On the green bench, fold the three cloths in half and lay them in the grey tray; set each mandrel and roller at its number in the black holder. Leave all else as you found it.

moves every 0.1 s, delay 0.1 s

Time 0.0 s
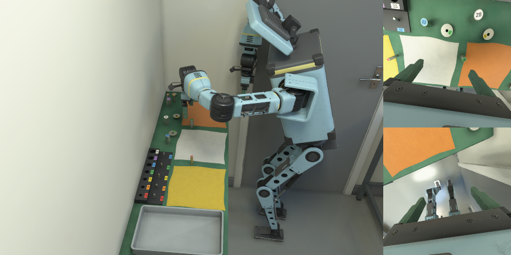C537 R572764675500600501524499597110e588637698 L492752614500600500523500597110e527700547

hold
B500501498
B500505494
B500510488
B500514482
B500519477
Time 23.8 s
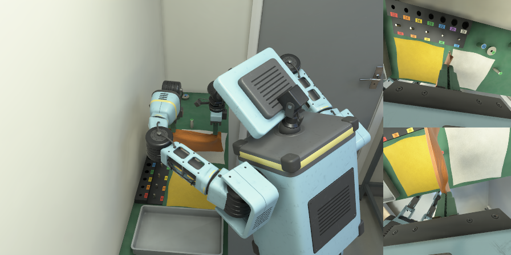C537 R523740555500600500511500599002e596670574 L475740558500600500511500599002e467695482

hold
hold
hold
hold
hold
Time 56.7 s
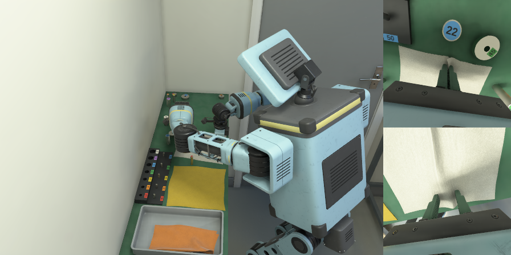C537 R532791591500600501515499599038e604726614 L483791597499600500515500599003e490721522

hold
R500503498499500500500
hold
R500503498499500500495
hold
hold
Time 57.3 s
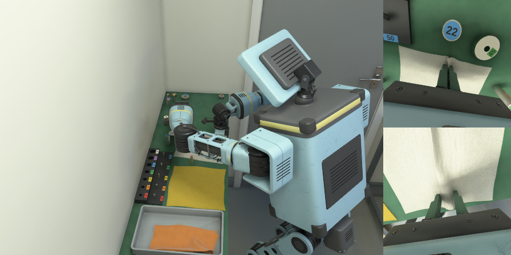C537 R532791591500600501514499599029e604726614 L483791597499600500515500599003e490721522

hold
R500503499499500500496
hold
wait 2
R500503499499500500495
hold
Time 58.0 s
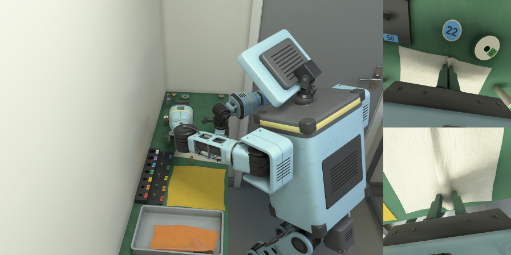C537 R532791591500600501514499599025e604726614 L483791597499600500515500599003e490721522

hold
hold
R500503498499500500496
hold
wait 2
R500503499499500500491
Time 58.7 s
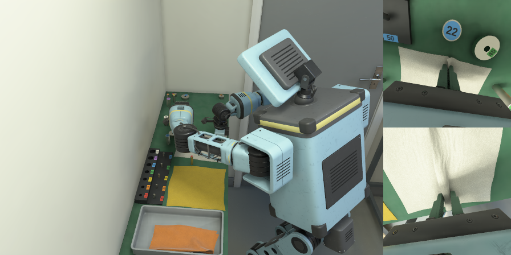C537 R532791591500600501514499599018e604726614 L483791597499600500515500599003e490721522

R500503499499500500491
R500503499499500500494
R500503498499500500494
R500503498499500500494
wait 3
R500501499
hold
R500501499
hold
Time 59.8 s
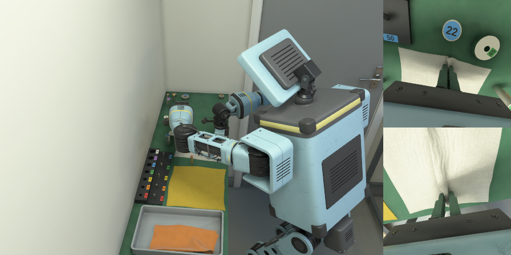C537 R532791591500600500514500599011e604726614 L483791597499600500515500599003e490721522

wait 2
R500499500 L500500500
R500497500 L500498500
R500495500 L500495501
R501494499 L499493500
R501492500 L498492500
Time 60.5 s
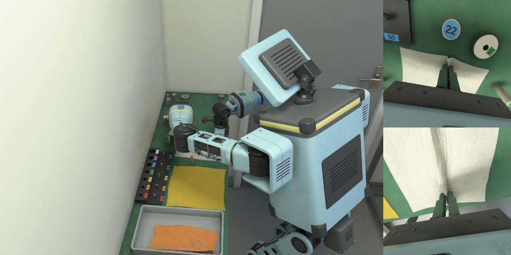C537 R532789591500600500514500599008e604725615 L484789597500600500515500599002e489720522

R501492501 L498491500
R501492500 L499491500
R501492500 L499491500
R500492500 L498491500
R500492500 L498492500
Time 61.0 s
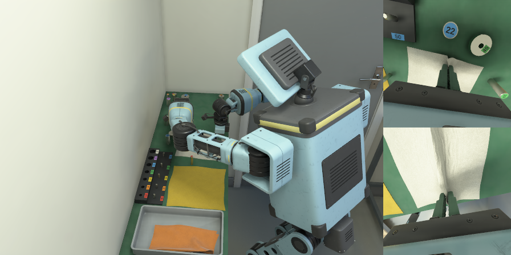C537 R532785591500600500515500599008e604723615 L484785597500600500515500599002e489718521

R501494500 L498494500
R501496501 L499495500
R501498501
hold
hold
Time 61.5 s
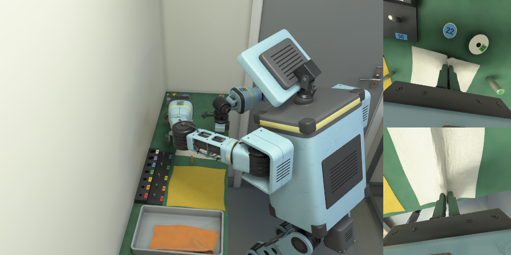C537 R532782591500600500514500599008e604722616 L484782597500600500515500599002e488717521

hold
R500493500 L498493499
R500486500 L498486499
R501482500 L499480500
R501480500 L499479500
R500477500 L499477500
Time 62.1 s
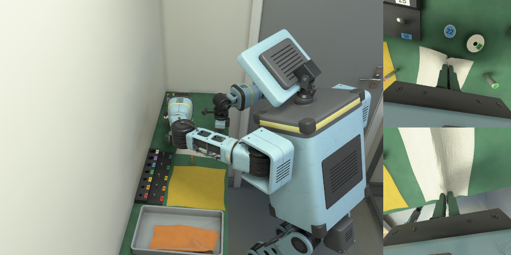C537 R532776591500600500515500599008e604719616 L484776597500600500515500599002e488714521

R499476500 L498475500
R499475501 L497474499500499500500
R497474501500499500500 L496473499
R495473502 L494472499
R493472502500499500500 L491470500500499500500
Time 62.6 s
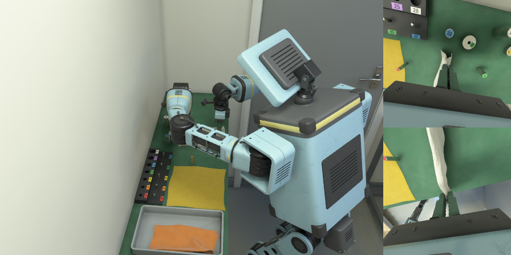C537 R530760591499600500514500599008e603710616 L482761597500600500514500599002e486706520

R492472503500498499500 L490471499500498500500
R491471503 L490471499
R492473503500499500500 L490472499500499501500
R493475502500498500500 L491474499500498500500
R494478503 L493477499
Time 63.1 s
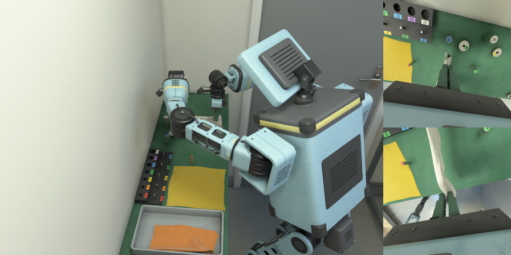C537 R526745593500600500511500599008e599702613 L477745596500600500511499599002e487699520

R494482502 L493482499
R496489501 L496490500
R499497501 L498497500
hold
hold
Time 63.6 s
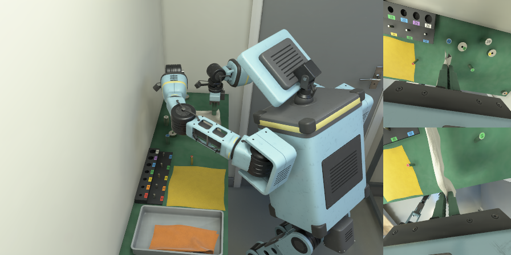C537 R524740594500600500511500599008e597699611 L476740596501600500511500599002e488696521

hold
hold
hold
hold
hold
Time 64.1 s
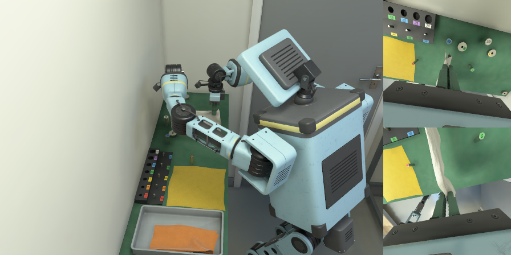C537 R524740594500600500511500599008e597699611 L476740596501600500511500599002e488696521

hold
hold
hold
hold
hold
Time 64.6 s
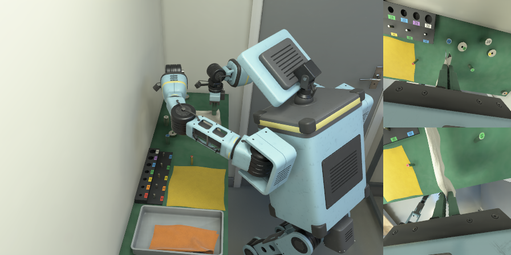C537 R524740594500600500511500599008e597699611 L476740596501600500511500599002e488696521

hold
hold
B497503500
B494506500
B490510500
L499500498500499501500 B486514500
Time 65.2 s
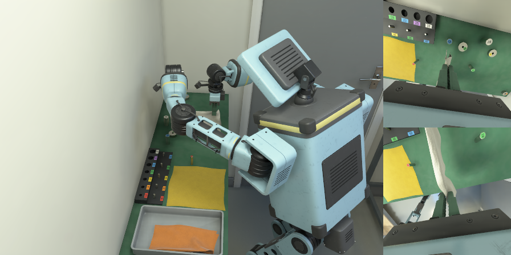C537 R524740593500600499511501599008e597699610 L475740595501600500511500599002e487696519

B483517500
B480520500
B477523500
B474526500
L500499499 B471529500
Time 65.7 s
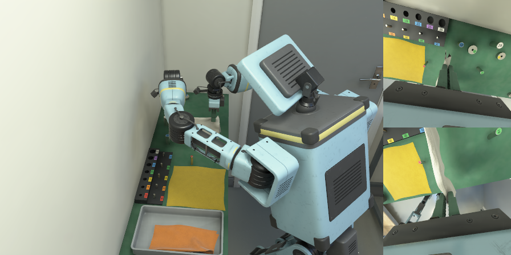C537 R522740576500600499511500599008e595699592 L473740579500600500510500599002e485696501

B469531500
B467533500
B465534500
B464536500
B463537500
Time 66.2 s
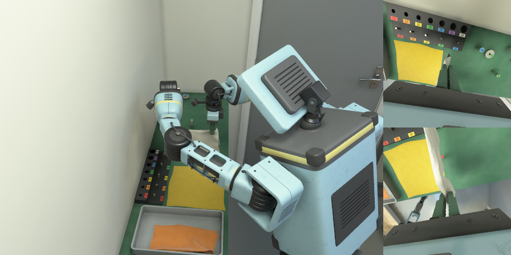C537 R519740554500600500511500599008e593699571 L471740556500600500510500600002e483696480

B462538500
B462538500
B462538500
B463537500
B463536500
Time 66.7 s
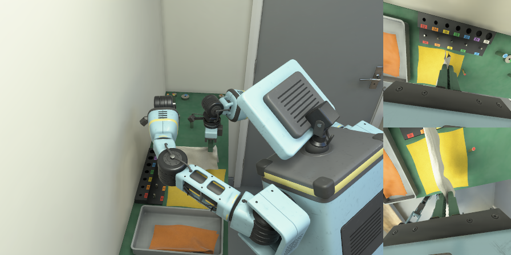C537 R516740524500600500511500599008e589699542 L468740526500600500510500600002e480696451

B465535500
B466534500
B468532500
B471529500
B473527500
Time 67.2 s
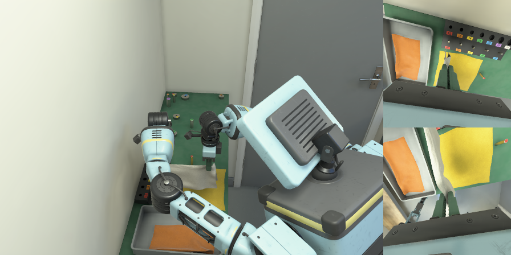C537 R513740497500600500511500599008e586699515 L464740499500600500510500600002e477696424

B476524500
B479521500
B482518500
B485515500
B489511500
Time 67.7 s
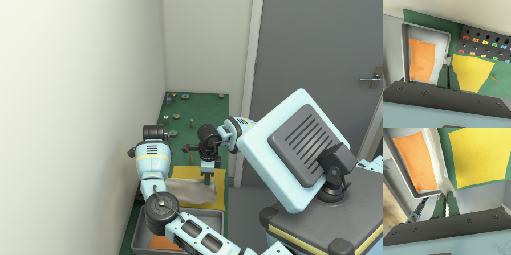C537 R511740479500600500511500599008e584699497 L462740481500600500510500600002e474696406

B493507500
B496504500
hold
hold
hold
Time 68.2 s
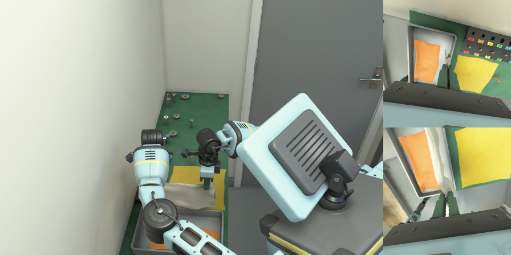C537 R510740474500600500511500599008e583699491 L462740476500600500510500600002e474696401

R500500500 L500500500
hold
hold
hold
hold
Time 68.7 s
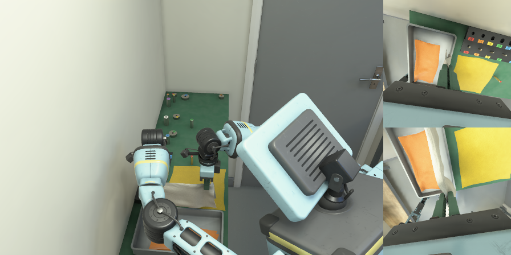C537 R510740474500600500511500599008e583699492 L462740476500600500510500600002e474696401

hold
hold
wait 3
R501506499 L500507499
R501513499 L500513498
R501518499 L500518498
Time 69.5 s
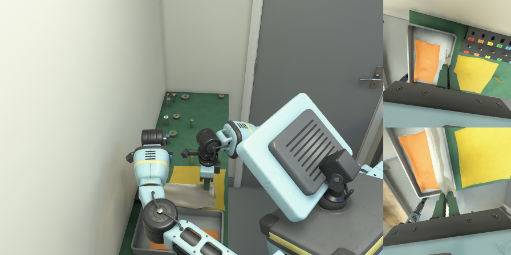C537 R510742474500600500511500599008e583700492 L462742476500600500510500600002e473698400

R501520499 L501520497
R501522498 L501522497
R501522498 L500522496
R501520497501500500500 L500522496501501500500
R501519496 L500520496502501499500
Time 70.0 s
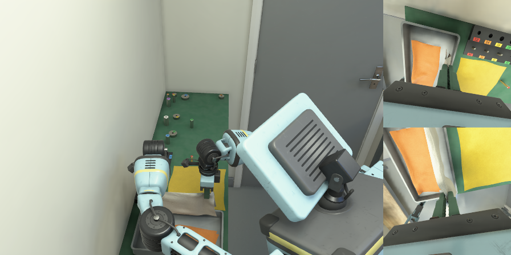C537 R510752473500600500511500599008e584705492 L462752474500600500510500600002e471702398

R500517496502500500500 L500517495503500499500
R500516495502500500500 L500515495504500500500
R500514493502500500500 L499514494504500500500
R500512492503500500500 L499512492504500499500
R499511490503500500500 L498511490504500499500
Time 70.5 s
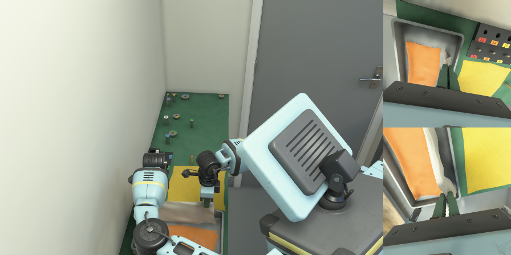C537 R510762470500600503510497599008e583710492 L462762472501600506511494599002e468708392

R499511488502500499500 L498510489504500500500
R499510488502500499500 L499510488504500500500
R500509488502500500500 L499510488504500500500
R500509487503500500500 L498509488505500499500
R499509488 L498509488505499499500
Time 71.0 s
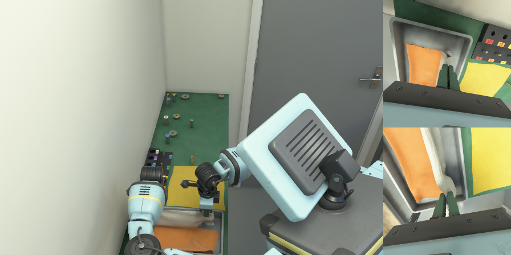C537 R510768463501600509510491599008e580712488 L462768465502599514511485598002e462712379

R499509487502500499500 L498509487504499500500
R499509487502500499500 L498509487503500500500
R500509488502500500500 L498510488504500500500
R499509488502500500500 L498510488504500500500
R499510487502500500500 L498509487504500499500
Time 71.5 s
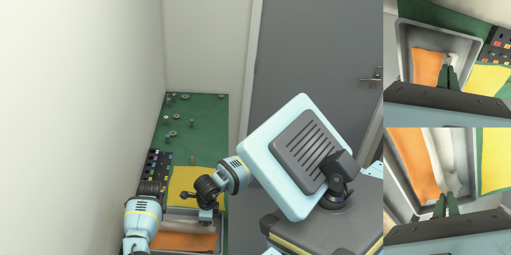C537 R509773457501599513510487599008e576714483 L461773458502597522510478597002e460715368

R499510487503500500500 L498509488504500499500
R500509488 L498509488504500500500
R500508488502500499500 L498509488503500500500
R500509488502500499500 L498509489503500500500
R499509489 L498509489
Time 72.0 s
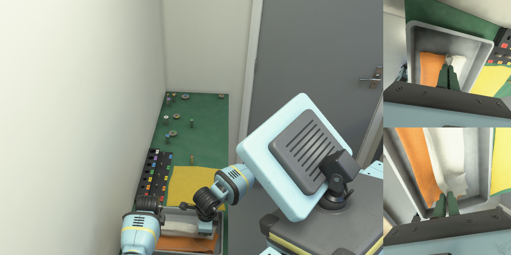C537 R508778450502598517510482598008e573717478 L460778451503596529510471595002e459718358

R499508490501500500500 L498509489502500500500
R500508490 L498508490502500500500
R500508490501500500500 L498508491502500500500
R500507491 L498507492502500500500
R500506493501500500500 L498506493502500500500
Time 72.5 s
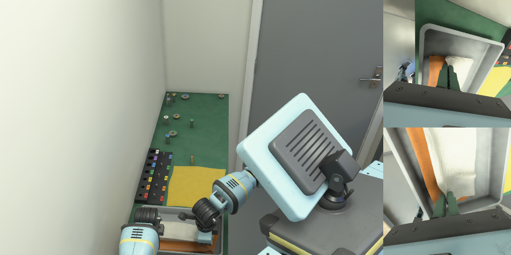C537 R508783444502598520510480598008e570719474 L460783446504595532510467594002e459719351

R500505494 L498505494
R500503496 L499503496
R500501499 L499501499
hold
hold
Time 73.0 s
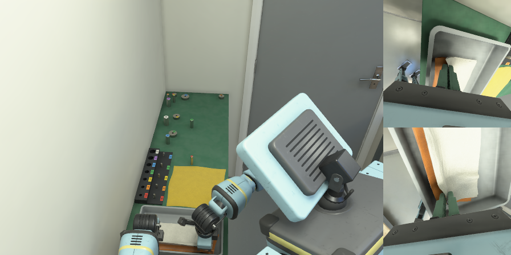C537 R507785442502598520510480597008e570720473 L459785443504594534510466594002e459720349

L499500500500500500510
L499500500500500500505
R500499500500500500506 L499500500500499500504
L500499500
R500499499500500500510 L500499500500500500508
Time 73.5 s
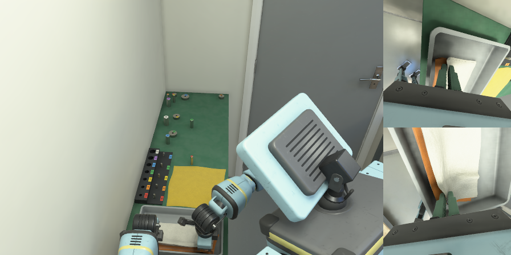C537 R508784442502598520510480597014e570719473 L459784443504594534509466594011e459720349

R500499497 L500498499
R499498496 L500498497
R499496495 L500497496
R500495494 L499495495
R500493494 L499493494
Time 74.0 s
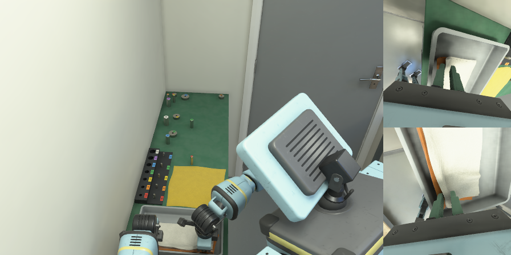C537 R507783440502598520510480597017e569719472 L459783442504594534510466594014e459719348

R499491494 L500491494
R499488495 L500488495
R500485498500500500508 L499485496499500500508
R501484502498500500500 L501484500496500501500
R503484508496500500507 L503484507494500501514
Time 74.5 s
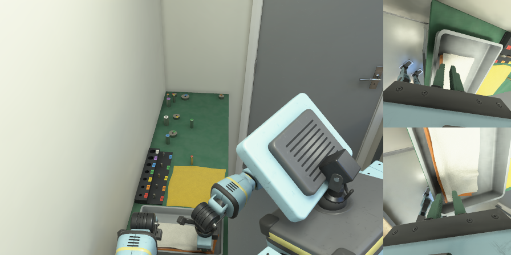C537 R507777438502598520510480597025e568716471 L459777439504594533510467594020e459717345

R506486517495500500500 L505487517492500501500e498492529
R508490525495500500506 L507490524492500501507e499492539
R509494531495500500500 L510493531492500501500
R511497534495500500506 L511497534491500501507
R511497536495500501500 L512497536491500501500
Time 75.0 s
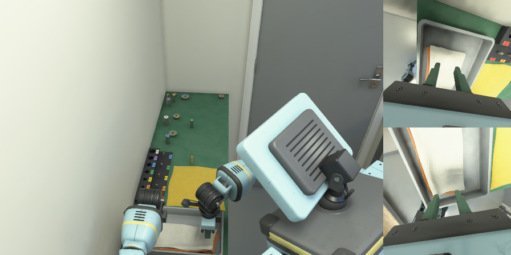C537 R512771452501599510510490599043e577714485 L463771453502599517510483598042e460713367

R512498537495500501505 L512498537492500501507
R512498536495500500500 L511498535492500501500
R510498533496500500503 L511498532492500501503
R509498528497500501500 L509498529494500501500
R508499523497500501500 L507499523496500501500
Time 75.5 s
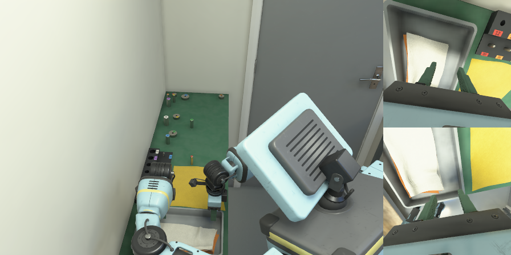C537 R518770469500600502510498599051e588714495 L469770470501600503510497599052e467712390

R504499513 L504499513
R501500504
hold
hold
hold
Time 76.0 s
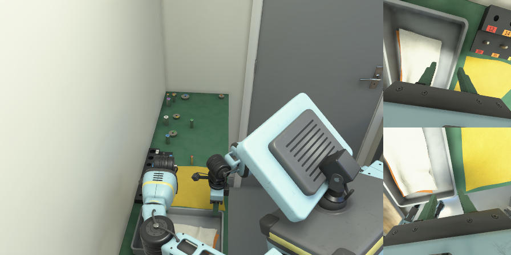C537 R519770473500600500510500599051e592714498 L470770475500600500510500599052e472711398

B503496500
B510490500
B517483500
B523477500
R500501503 B527473500
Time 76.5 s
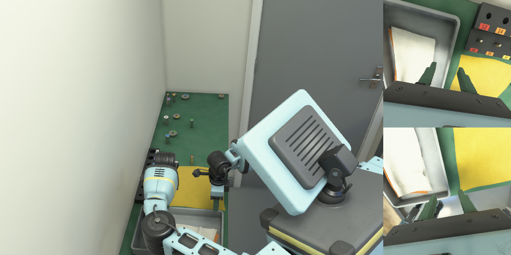C537 R520769480500600500510500599051e593714504 L471769482500600501510499599052e472711403

B530470500
B532467500
B533467500
B532468500
B529471500
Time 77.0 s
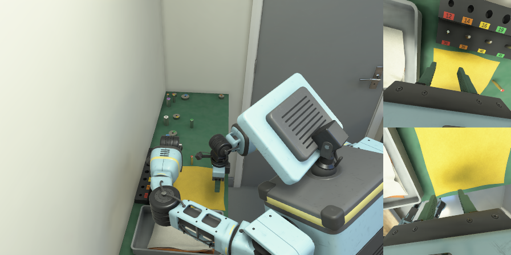C537 R523770505500600500510500599051e596714527 L474770507500600500510500599052e475711427

B524475500
B519480500
B513486500
B507493500
hold
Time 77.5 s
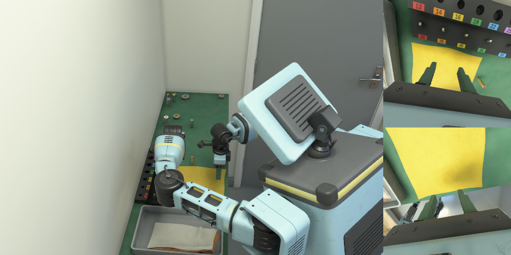C537 R526770521500600500510500599051e598714545 L476770523500600500510500599052e478711445

hold
hold
hold
hold
hold
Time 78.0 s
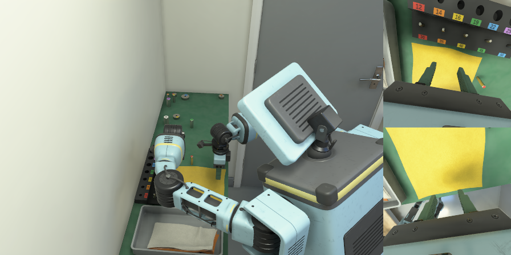C537 R525770521500600500510500599051e598714546 L476770522500600500510500599052e477711445

hold
R500501500 L500501500
R500508500 L500508501
R500517500 L500517501
R500523500 L500523501
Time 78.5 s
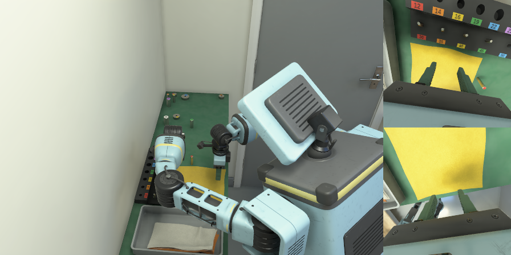C537 R525772521500600500510500599051e598715546 L476772523500600500510500599052e478712446

R501525500 L500525502
R501525500501500500500 L500526502
R500525500 L500525502
R500521500 L500521501
R500517500 L500516501
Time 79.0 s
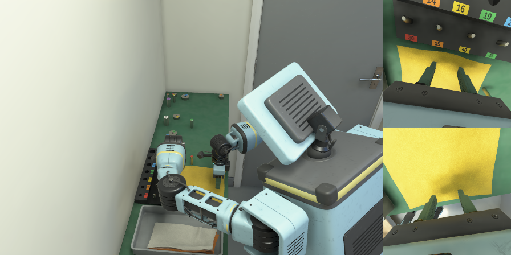C537 R526786521500600501510499599051e598722544 L476786523500600500510500599052e480719447

R500512500 L500511501
R500509500 L500508500
R500506500 L499506499
R500504500 L500505500
hold
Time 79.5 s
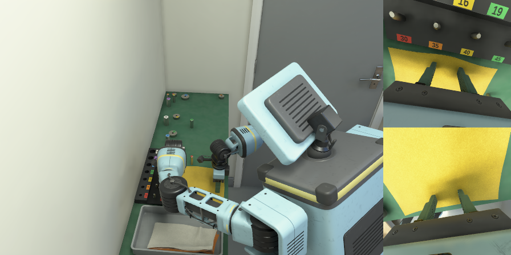C537 R526791521500600501510499600051e598725543 L476791524500600500510500599052e481722448

R500502500
hold
L500502500
R500502500499500500494 L500502500500500500494
hold
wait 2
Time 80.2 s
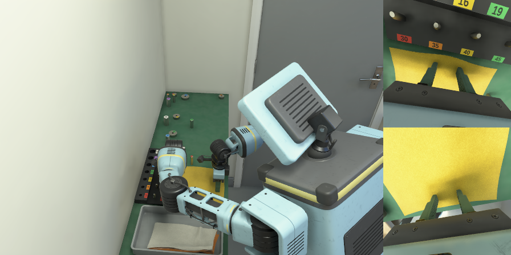C537 R526791522500600501510499599046e598725543 L476791524499600500510500599046e481722448

R500502499500500500496 L500502500500500499496
hold
R500502498
R500502498499500500496 L500502500500500500495
hold
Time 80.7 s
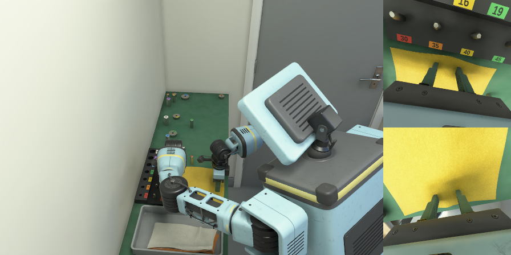C537 R526791522500600502510498599042e598725543 L476791523500600500510500599043e481722448

hold
R500502499499500500495 L500502500500500500496
hold
hold
R500502499499500500496 L500502500500500500495
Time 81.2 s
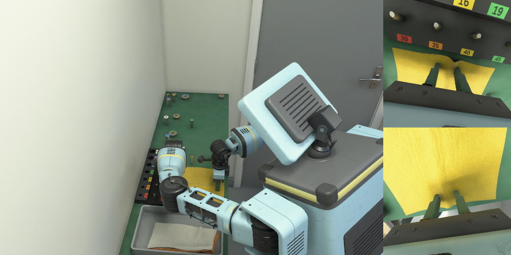C537 R526791521500600501510499599034e598725543 L476791523500600500510500599035e481722448

hold
hold
R500502499499500500495 L500502500500500500496
hold
hold
